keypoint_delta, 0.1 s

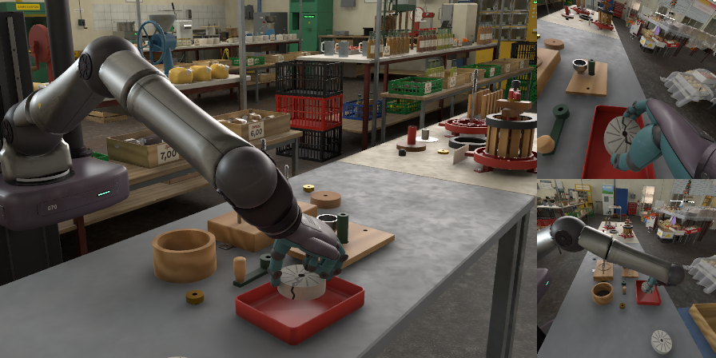R 46 382 778, -12 94 30, 93 0 36, 68, tips 15 6 124, 24 89 125, 6 90 125, -10 42 56, -22 42 51. Base. Camera 446, 0 28 96, 100 1 0

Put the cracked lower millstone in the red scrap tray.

R500506500513501505486501495t501518499i499492500m500491499r500500500l501500500 B500500500
